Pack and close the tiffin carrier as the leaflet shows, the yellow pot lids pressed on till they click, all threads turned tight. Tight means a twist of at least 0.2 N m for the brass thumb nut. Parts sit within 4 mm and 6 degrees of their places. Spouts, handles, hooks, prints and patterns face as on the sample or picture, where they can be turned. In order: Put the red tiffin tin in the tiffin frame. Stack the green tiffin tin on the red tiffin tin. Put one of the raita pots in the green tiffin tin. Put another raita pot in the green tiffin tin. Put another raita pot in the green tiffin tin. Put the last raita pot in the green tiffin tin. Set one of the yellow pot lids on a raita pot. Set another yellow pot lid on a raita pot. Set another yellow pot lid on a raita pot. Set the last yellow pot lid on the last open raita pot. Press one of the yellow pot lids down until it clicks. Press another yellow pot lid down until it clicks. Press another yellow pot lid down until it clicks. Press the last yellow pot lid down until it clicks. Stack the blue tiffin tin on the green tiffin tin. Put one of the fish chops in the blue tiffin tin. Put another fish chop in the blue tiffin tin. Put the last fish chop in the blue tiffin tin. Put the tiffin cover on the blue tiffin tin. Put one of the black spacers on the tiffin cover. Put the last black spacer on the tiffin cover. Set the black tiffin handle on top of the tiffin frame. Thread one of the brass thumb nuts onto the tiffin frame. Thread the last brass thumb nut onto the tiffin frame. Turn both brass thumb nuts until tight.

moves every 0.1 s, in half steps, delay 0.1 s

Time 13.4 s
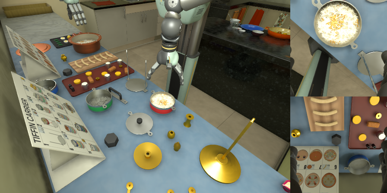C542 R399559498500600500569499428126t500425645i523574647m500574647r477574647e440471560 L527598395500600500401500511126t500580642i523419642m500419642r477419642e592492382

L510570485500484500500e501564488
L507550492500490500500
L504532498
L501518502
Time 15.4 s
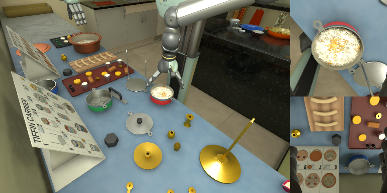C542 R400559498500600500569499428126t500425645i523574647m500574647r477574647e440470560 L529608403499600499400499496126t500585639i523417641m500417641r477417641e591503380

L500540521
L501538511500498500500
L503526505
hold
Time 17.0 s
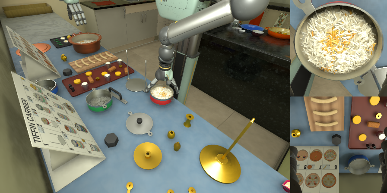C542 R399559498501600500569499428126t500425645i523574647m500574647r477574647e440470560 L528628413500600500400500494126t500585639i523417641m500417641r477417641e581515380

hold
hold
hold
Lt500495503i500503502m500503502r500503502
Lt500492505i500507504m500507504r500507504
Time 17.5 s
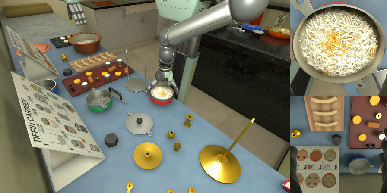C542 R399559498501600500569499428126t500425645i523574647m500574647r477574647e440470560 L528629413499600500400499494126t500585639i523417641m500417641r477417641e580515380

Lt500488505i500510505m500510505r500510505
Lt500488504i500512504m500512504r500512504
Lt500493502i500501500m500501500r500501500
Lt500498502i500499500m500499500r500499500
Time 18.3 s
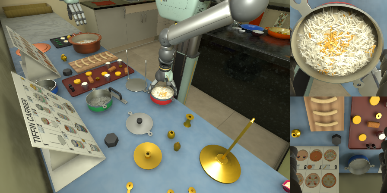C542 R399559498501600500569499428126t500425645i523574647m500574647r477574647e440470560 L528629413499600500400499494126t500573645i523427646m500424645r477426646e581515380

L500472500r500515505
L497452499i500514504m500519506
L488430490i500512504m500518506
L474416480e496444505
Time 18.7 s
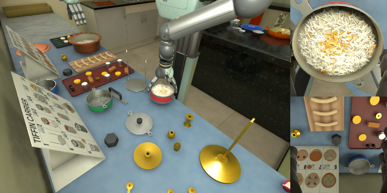C542 R399559498501600500569499428126t500425645i523574647m500574647r477574647e440470560 L527620412499600500400499494126t500573646i523428647m500425645r477428647e582510380

L460412471500498500500
L448414466500496500500
L442418467
L437422470500498500500
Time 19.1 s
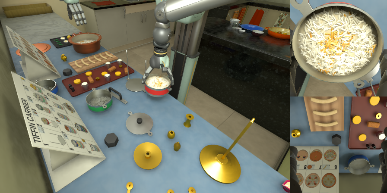C542 R399559498500600500569499428126t500425645i523574647m500574647r477574647e439470560 L518604406499600500400499492126t500573646i523428647m500425646r477428647e581501381

L433422477500496500500
L429424486
L427426498500498500500e438450533
L425430513500498500500e432442543
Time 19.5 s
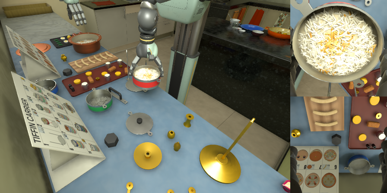C542 R399559498500600500569500428126t500425645i523574647m500574647r477574647e439470560 L503588402500600501401500490126t500573646i523428647m500425646r477428647e573493385

L427434530498496501500e431452546
L432444552e432460547
L442460569498498501500e436464550
L454474583498498501500e439478546
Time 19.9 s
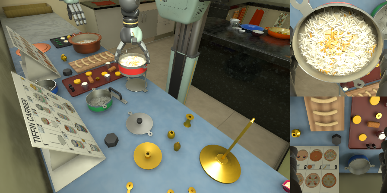C542 R399559498500600500569499428126t500425645i523574647m500574647r477574647e440470560 L486575410500600500401500488126t500573646i523428647m500425646r477428647e559482394

L468496589500496500500e446498535
L480518586e451514528
L491534568e460522519
L498542547e469528510
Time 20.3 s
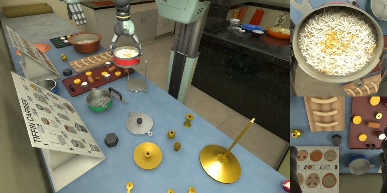C542 R399559499501600500569499428126t500425645i523574647m500574647r477574647e440470560 L479577429500600500401500486126t500573646i523428647m500425646r477428647e547480403

L502538526e478526505
L505528509e488520502
L504514503501500502500e494512501
Le497506499
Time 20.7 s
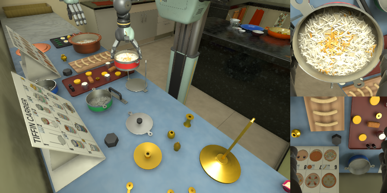C542 R399559498501600500569499428126t500425645i523574647m500574647r477574647e440470560 L479585434500600500401500486126t500573646i523428647m500425646r477428647e542485404

hold
hold
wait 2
Lt500473506i500511503r500512504
L506496499
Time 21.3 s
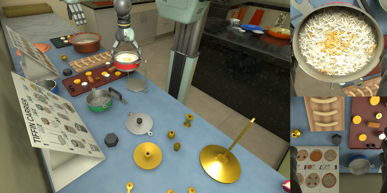C542 R399559498501600500569499428126t500425645i523574647m500574647r477574647e440470560 L479585434500600500401500486126t500573646i523428647m500425646r477428647e542485404

hold
hold
hold
L513496511
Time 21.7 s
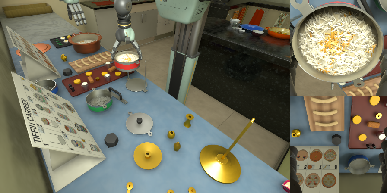C542 R399559498501600500569499428126t500425645i523574647m500574647r477574647e440470560 L479585434500600500401500486126t500573646i523428647m500425646r477427647e542485403

L525496525500498500500
L536496538
L543498547
L544502545500498500500
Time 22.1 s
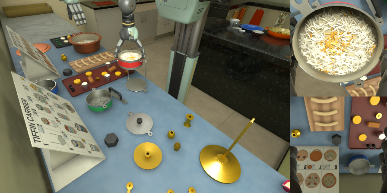C542 R399559498501600500569499428126t500425645i523574647m500574647r477574647e440470560 L486586441500600500401500485126t500573646i523428647m500425646r477427647e543485403

L536504538
L523506522
L511508508
L505508502
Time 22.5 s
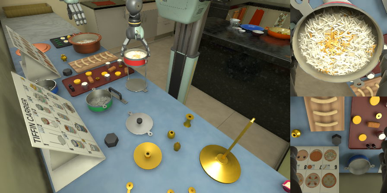C542 R399559499501600500569499428126t500425645i523574647m500574647r477574647e440470560 L490587447499600500401499484126t500573646i523428647m500425646r477427647e543486402

L503508501
L503506501
L504502503e496500505
Le499496503
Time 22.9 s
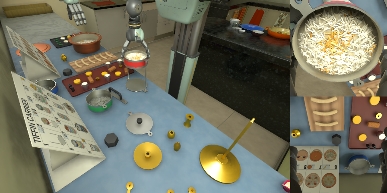C542 R399559498501600500569499428126t500425645i523574647m500574647r477574647e440470560 L490590447500600500401500484126t500573646i523428647m500425646r477428647e542488402

L504496500
hold
hold
L503510501
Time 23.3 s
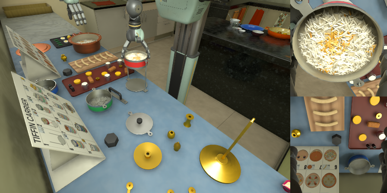C542 R399559498501600500569499428126t500425645i523574647m500574647r477574647e440470560 L491590447500600500401500484126t500573646i523428647m500425646r477428647e542487403

L503528501
L504554500
L504574500
L504582500
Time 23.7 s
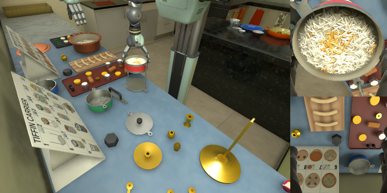C542 R399559498501600500569499428126t500425645i523574647m500574647r477574647e440470560 L491602447500600500401500484126t500573646i523428647m500425646r477428647e539495402

L503582501e481552503
L503580501e480550509
L505574502
L504558500
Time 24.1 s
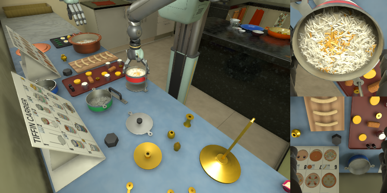C542 R399559498501600500569499428126t500425645i523574647m500574647r477574647e440470560 L491620447500600500401500484126t500573646i523428647m500425646r477428647e535507404

L504540500
L503524501
L503514501
L503504501
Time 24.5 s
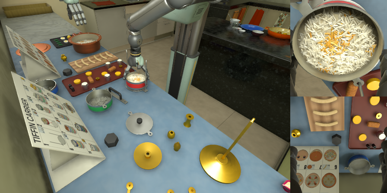C542 R399559498501600500569499428126t500425645i523574647m500574647r477574647e440470560 L491627447500600500401500484126t500573646i523428647m500425646r477428647e534512404

L504500500
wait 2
L504502500t500486504i500505502m500509503r500506502
Lt500501500i500500501m500500501r500500501
Li500499500m500499500r500499500
Lm500499500
Lt500499500i500500499m500500499r500500499
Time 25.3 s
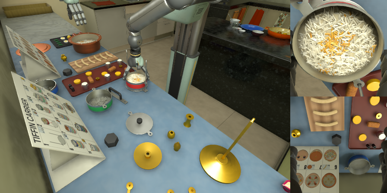C542 R399559499501600500569499428126t500425645i523574647m500574647r477574647e440470560 L490627447500600501401500484126t500576645i523427647m500423645r477426647e534512404

Lt500499500i500499499m500499499r500499499
Lt500504498i500494497m500495496r500495497
Lt500510494i500489494m500491493r500490494
Lt500511493m500492495
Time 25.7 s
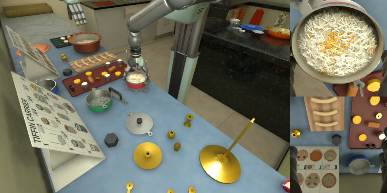C542 R399559498501600500569499428126t500425645i523574647m500574647r477574647e440470560 L491628447500600500401500484126t500577644i523424645m500421643r477423645e534512404

Lt500507495i500494496m500495497
Lt500503498m500499500
Lm500502502
Lm500502501
hold
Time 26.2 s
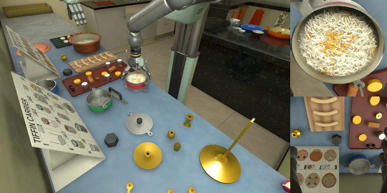C542 R399559498501600500569499428126t500425645i523574647m500574647r477574647e440470560 L491628447500600500401500484126t500586639i523416640m500415640r477416640e534512404

L504492500
L506480499
L514458497
L527434495
L537418489
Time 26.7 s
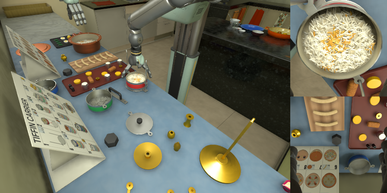C542 R399559498501600500569499428126t500425645i523574647m500574647r477574647e440470560 L492623446500600500401500484126t500586639i523416640m500416640r477416640e536509403

L547412482e547434473
L551410477
L552410475
L550414471
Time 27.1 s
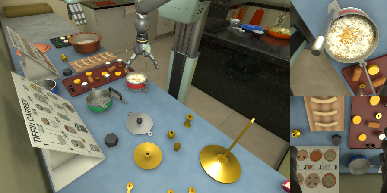C542 R399559498501600500569499428126t500425645i523574647m500574647r477574647e440470560 L501604443499600500401499484126t500586639i523416640m500416640r477416640e546495397

L550416467
L550416462
L548418459e582448488
L545418453
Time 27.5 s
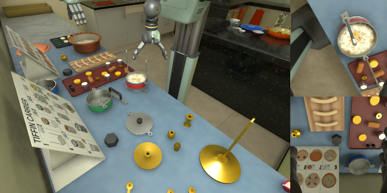C542 R399559498501600500569499428126t500425645i523574647m500574647r477574647e440470560 L511586435499600500401499484126t500586639i523416640m500416640r477416640e563484391

L543420450
L541422442e585458502
L537426437e581454511
L532434433e571458519
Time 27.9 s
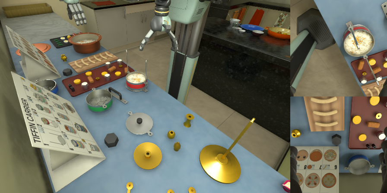C542 R399559498501600500569499428126t500425645i523574647m500574647r477574647e440470560 L521568424499600500401499484126t500585639i523416640m500416640r477416640e584474390

L530444428e560464520
L522460430e542482511
L515484438
L509510450
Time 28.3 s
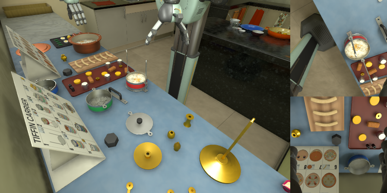C542 R400559498500600500569499428126t500425645i523574647m500574647r477574647e440470560 L527556408499600500401499484126t500585639i523416640m500416640r477416640e599467393

L505528466
L502534483
L502528495
L503516501
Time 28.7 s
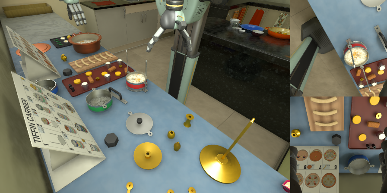C542 R399559498501600500569499428126t500425645i523574647m500574647r477574647e440471560 L528561400500600500401500484126t500586639i523416640m500416640r477416640e600470391

hold
hold
hold
hold
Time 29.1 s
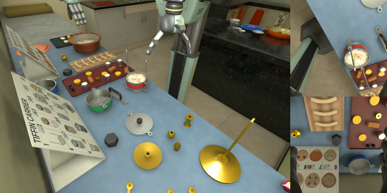C542 R399559498500600500569499428126t500425645i523574647m500574647r477574647e440470560 L528563400500600500401500484126t500585639i523416640m500416640r477416640e599471391

hold
hold
L501500502
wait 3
Rt500498499i500502499m500502499r500502499
Rt500491495i500509496m500509496r500509496
Rt500481488i500519489m500519489r500519489
Rt500476482i500525484m500525484r500525484
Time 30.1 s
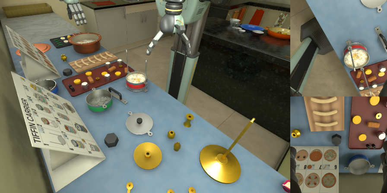C542 R399559498500600500569499428126t500421643i523578645m500578645r477578645e440470560 L527563400500600500401500484126t500585639i523416640m500416640r477416640e599471390

Rt500479483i500521485m500521485r500521485
hold
Ri500506495m500506495r500506495
hold
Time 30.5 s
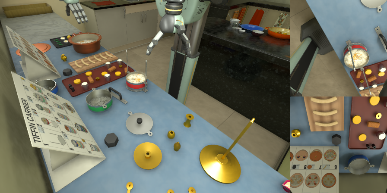C542 R399559498501600500569499428126t500400627i523601630m500601630r477601630e440470560 L527563400500600500401500484126t500586639i523416640m500416640r477416640e599471390

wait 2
R502496504
R498494508498502501500
R495492512496504502500
R492490518496506502500
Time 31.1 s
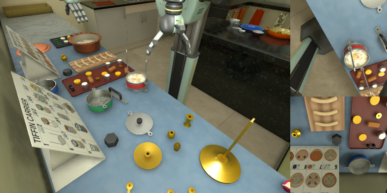C542 R399558499500600499569499427126t500398625i523602629m500602629r477602629e440470561 L527563400500600500401500484126t500586639i523416640m500416640r477416640e599471390

R489486522494508501500
R486484525492508502500e506496524
R485484531492508502500e510492527
R484482534491510500500e510496531
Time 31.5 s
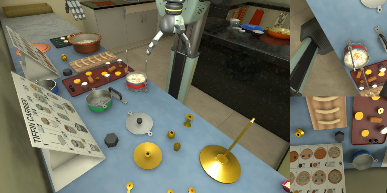C542 R396556503499600495565497424126t500398625i523602629m500602629r477602629e441470566 L527563400500600500401500484126t500585639i523416640m500416640r477416640e599471390

R484482538489512501500e509502538
R485482540488514502500e510506544
R485484540487514500500e509510547
R486486542484514500500e510512549
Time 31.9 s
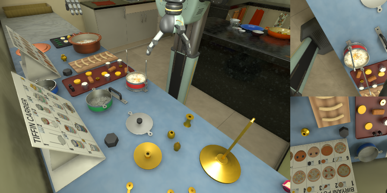C542 R392553511498599487558491419126t500398625i523602629m500602629r477602629e443471576 L527563400500600500401500484126t500585639i523416640m500416640r477416640e599471390

R488490541484514500500e514514552
R489494540481514499500e515520553
R492496536480514497500e513528554
R497500533478514496500e513536554 L503498501
